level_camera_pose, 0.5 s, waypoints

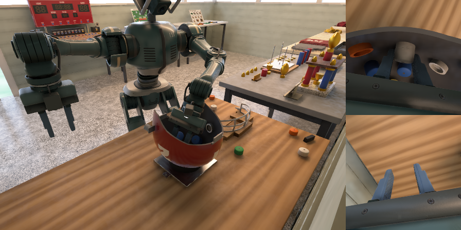R -297 298 429, -1 100 0, 81 1 59, 40. L 11 422 499, -38 83 -42, -84 -11 53, 34. Base. Camera 556, 0 51 86, 100 0 0
R426574357499600500581501559040 L503606375462583458416489553034 B500500500

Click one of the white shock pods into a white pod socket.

R425575357499600500581501559040 L502606373462582457416489553001 B500500499
